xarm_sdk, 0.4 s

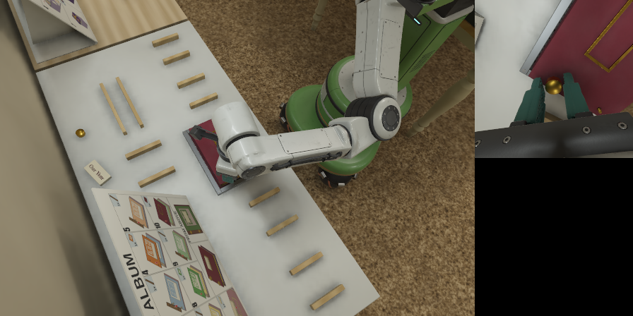R 792 192 54, 0 0 -100, -71 -71 0, 29. Base. Camera 966 440 773, -26 -34 -90, -87 50 6
arm.set_servo_cartesian([792.0, 191.7, 53.5, 179.9, 0.1, -44.9])
arm.set_gripper_position(262)
base.move(0.0, 0.0, 0.0)

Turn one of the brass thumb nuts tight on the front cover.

arm.set_servo_cartesian([792.5, 191.7, 53.3, 179.9, 0.1, -41.6])
arm.set_gripper_position(14)
base.move(0.2, 0.0, 0.0)
